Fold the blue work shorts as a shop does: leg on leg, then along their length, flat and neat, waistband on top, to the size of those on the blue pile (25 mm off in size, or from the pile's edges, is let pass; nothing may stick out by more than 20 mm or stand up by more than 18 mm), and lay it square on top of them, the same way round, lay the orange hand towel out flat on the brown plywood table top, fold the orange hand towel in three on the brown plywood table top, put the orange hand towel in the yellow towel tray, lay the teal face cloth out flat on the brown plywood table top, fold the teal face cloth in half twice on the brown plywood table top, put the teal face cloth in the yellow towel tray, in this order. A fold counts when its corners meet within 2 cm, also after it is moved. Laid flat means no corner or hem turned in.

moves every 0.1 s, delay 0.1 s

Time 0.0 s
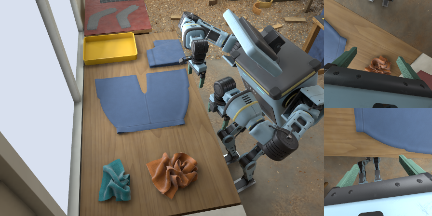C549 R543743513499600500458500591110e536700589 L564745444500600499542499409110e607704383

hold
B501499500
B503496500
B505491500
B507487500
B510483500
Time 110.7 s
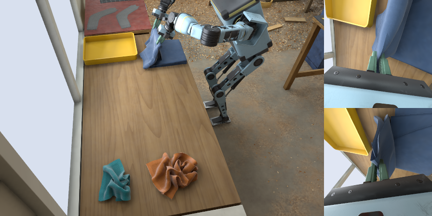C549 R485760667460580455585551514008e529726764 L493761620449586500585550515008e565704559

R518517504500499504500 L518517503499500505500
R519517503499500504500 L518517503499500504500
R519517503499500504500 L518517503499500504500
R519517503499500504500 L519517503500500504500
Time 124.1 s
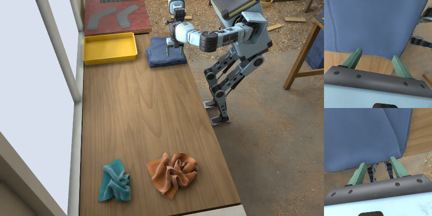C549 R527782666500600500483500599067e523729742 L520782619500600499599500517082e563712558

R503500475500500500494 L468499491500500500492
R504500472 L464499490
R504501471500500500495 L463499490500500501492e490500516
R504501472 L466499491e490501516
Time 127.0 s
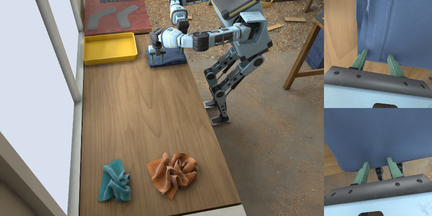C549 R532790642500600499484500599049e524734719 L490792611499600499599501517055e554722571

R501500501 L500499499
R501493501 L500489500
R500483500 L500476500501500499500
R500473501501499500505 L501466500
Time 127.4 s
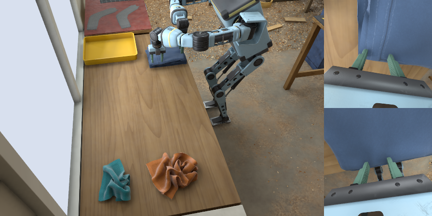C549 R532788643500600500483500599048e524733719 L490789611500600499599500517055e554721571

R499470501 L501467500500502500500
R498470501500500500513 L501471500500505500503
R496472502 L501475498500509499500
R494472504500500500508 L502476495500513499500
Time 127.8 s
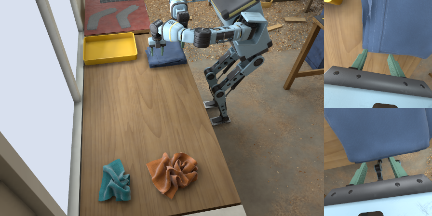C549 R532775643500600500483500598062e523726719 L491775610500600500599500512058e555714570

R492472506 L503477493500515500500
R490473507501500500509 L503478491500515500500
R488473508 L504479489500515500500
R486473510500500500508 L505481487500515500500
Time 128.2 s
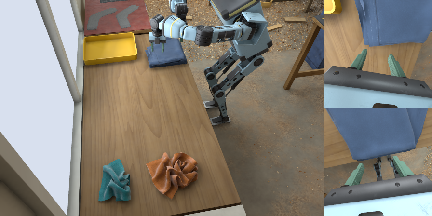C549 R528762646500600501482499598079e523720721 L492765607500600500599500490058e557710568

R483473512e501480511 L506483485500515500500
R482474513500500500509e502474511 L506485483500515500500
R480474513e502476512 L507488482500515500500e510494487
R480476514500500500504 L508490481500515500500e511494486
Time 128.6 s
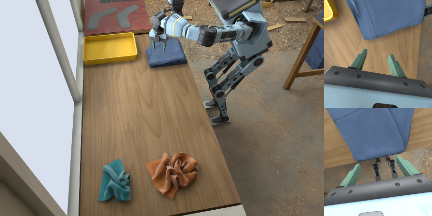C549 R521751651500600501483499598096e523711726 L494758600500600500594500467058e561707563

R483479512 L506490484500512500500
R487487509e502490505 L505498488500508499500
R492493505e502490503 L502499493500504500500
hold
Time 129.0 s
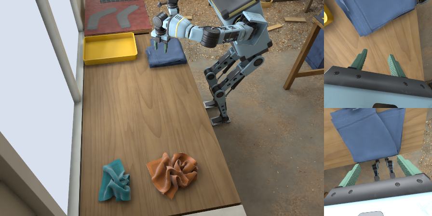C549 R514743656500600501483500599100e524706730 L497755594501600500588500453058e564705559

L500500500500500500500
hold
hold
hold
R501499496 L502498497500503500500
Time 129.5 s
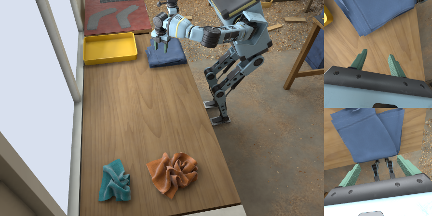C549 R514743656500600501483500598100e525704730 L497755594500600500588500452058e565705558

R502499493 L503496494500506500500
R503498489 L505494489500510500500
R503498487 L507494486500513500500
R503497486 L508493485500513500500
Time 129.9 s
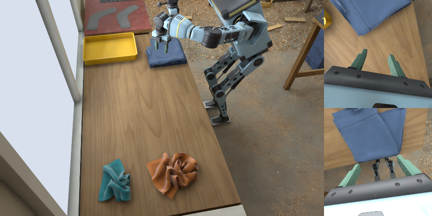C549 R514742653500600501483499598100e525704727 L498753591500600500583500445058e566705556

R503497486 L508493485500513500500
R503497485 L508492486500514500500
R503498485 L508492486500514500500
R503497486 L507493485500514500500
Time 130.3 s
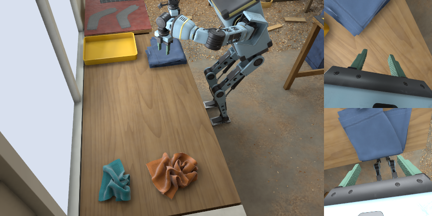C549 R516741647500600501483499598100e525703721 L502750585500600500570500429058e570704552

R503497486 L507493486500513500500
R502498489 L506494488500511500500
R502499492 L504496492500508500500
L502498496
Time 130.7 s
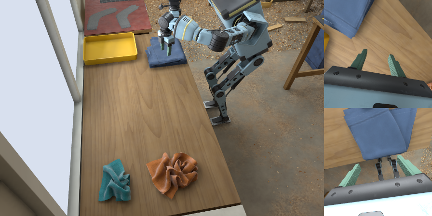C549 R517740641500600501483499598100e527702715 L505747579500600500555500416058e574704548

R500500499
hold
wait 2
B500501500
B500503500
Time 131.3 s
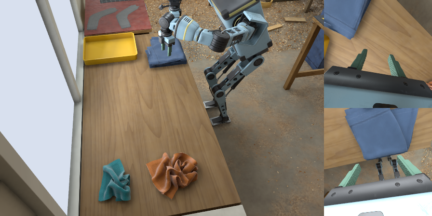C549 R517740640500600501483500598100e527702714 L505747578500600500552500415058e575704547

B501504500
B501506500
B501508500
B501510500
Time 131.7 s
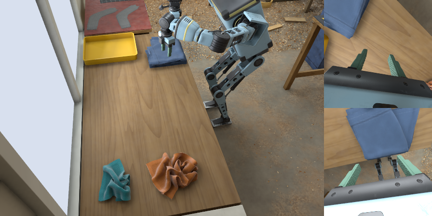C549 R517740639500600500483500598100e527702713 L505747576500600500552500415058e575704546

B502512500
R500500499 B502513500
B502515500
B502517500
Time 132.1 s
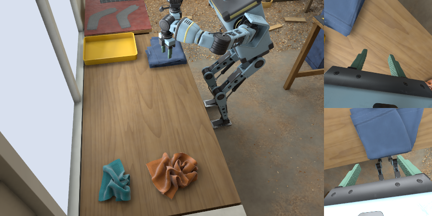C549 R518740633500600500483500598100e527702708 L506747571500600500552500415058e575704541

B503518500
B503520500
B503521500
B504523499
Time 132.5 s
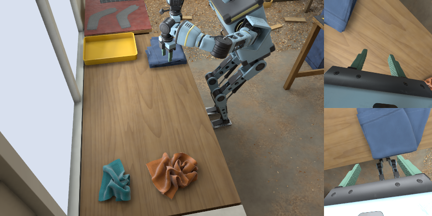C549 R518740625500600500483500598100e528702700 L506747563500600500553500415058e575704533

B504524499
B504526500
B504527500
B504529500
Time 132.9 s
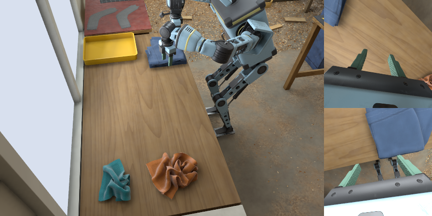C549 R518740615500600500483500599100e528702689 L506747553500600500552500415058e576704522

B504530500
B504531500
B505532500
B505533500
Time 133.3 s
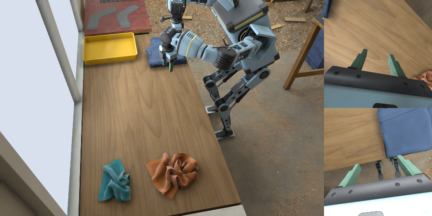C549 R519740602500600501483500599100e529702676 L507747540500600500552500415058e576704509

B505534500
B505535500
B505536499
B505537499
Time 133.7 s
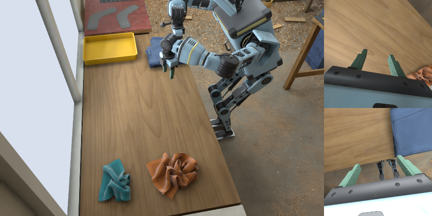C549 R520740587500600501483500599100e529702661 L508747525500600500552500415058e577704494

B506538500
B506538500
B506539500
B506540500
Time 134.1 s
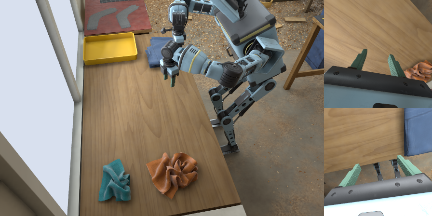C549 R520740570500600501483500599100e530702645 L508747508500600500552500415058e578704477

B506540500
B506540499
B506540499
B506540500
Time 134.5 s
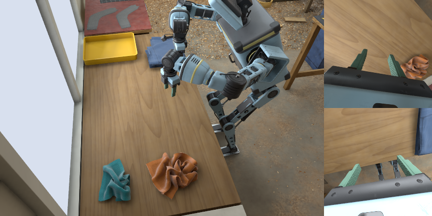C549 R521740553500600501483499599100e531702627 L509747491500600500552500415058e578704460

B505540500
B505541500
B506541500
B506541500
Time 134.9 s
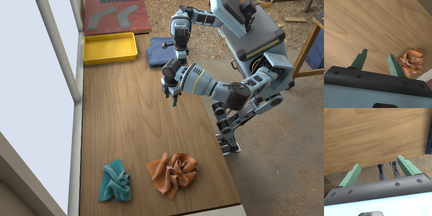C549 R522740535500600500483500599100e532702609 L510747473500600500552500415058e579704442

B506541500
B506540499
B506539499
B506539500
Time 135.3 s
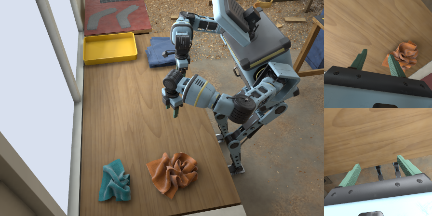C549 R523740517500600501483499599100e533702591 L511747455500600500552500415058e580704424

B506539500
B506538500
B505537500
L500500501 B505537500
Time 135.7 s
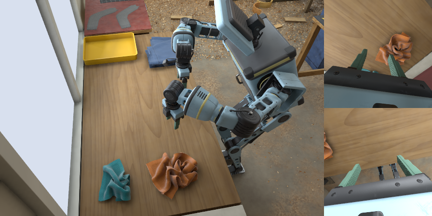C549 R523740500500600501483499599100e533702574 L511747438500600500552500415058e580704407

B505536499
B505535500
B505534500
B505533500
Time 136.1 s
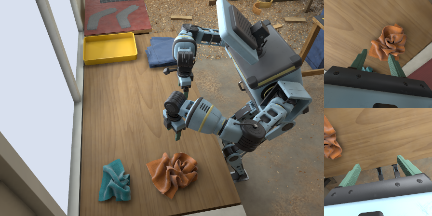C549 R524740484500600501483499599100e534702558 L512747422500600500552500415058e581704391

B505532500
B505531500
B504529499
B504528499
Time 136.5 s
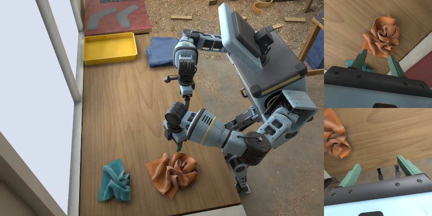C549 R525740470500600501483499599100e535702544 L512747408500600500552500415058e581704376

B504527500
B504526500
B503524500
B503522500
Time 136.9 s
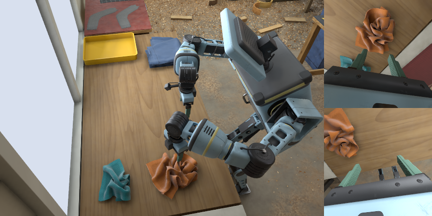C549 R525740458500600501483499599100e535702532 L513747396500600500552500414058e582704364

B503521500
B503520500
B503518500
B502516500
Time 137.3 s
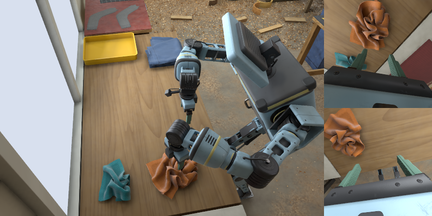C549 R526740448500600501484500599100e536702523 L513747387500600500552500414058e582704355

B502515500
B502513500
B502511500
B501509500
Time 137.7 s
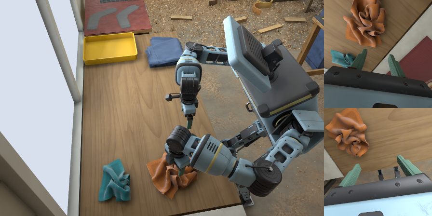C549 R526740442500600501483499599100e536702516 L513747380500600500552500414058e582704348

B501507500
B501506500
B501504500
hold
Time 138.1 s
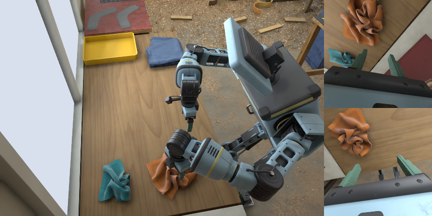C549 R526740438500600501483499599100e536702512 L514747376500600500552500414058e583704345

hold
hold
hold
hold
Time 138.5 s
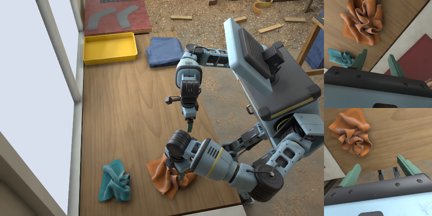C549 R526740438500600501483500599100e536702512 L513747376500600500552500414058e582704345

hold
B508503506
B522509515
B535514524
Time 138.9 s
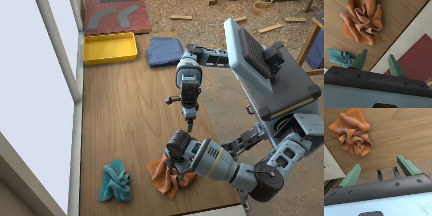C549 R526739437500600500483500599100e535702511 L514746375500600500552500415058e582704344

B541517529
B539516528
B528511519
B512505508
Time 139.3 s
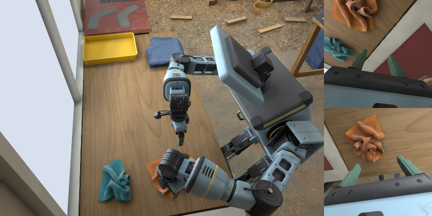C549 R513740417501600501475499597100e517702493 L506748354501600501559500419058e578704330

hold
hold
hold
hold
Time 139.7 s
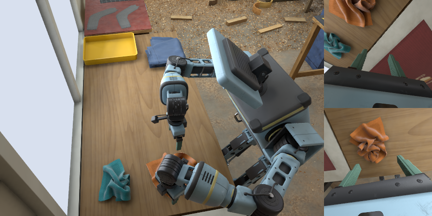C549 R512739415500600501474500597100e514702489 L506746352500600500560500420058e577704327

hold
hold
hold
R498503500500503500500 L500502502500497500500
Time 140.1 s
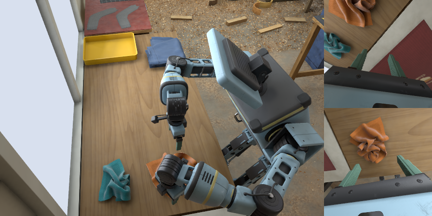C549 R512740414500600501474500597100e514702489 L505747351500600500560500420058e577704327

R496506500500506499495 L500506503501493500500
R493510500500509498500 L501509505502488499500
R492512500499511498497 L501510506502485499500
R491513500499512498500 L501511507502484500500
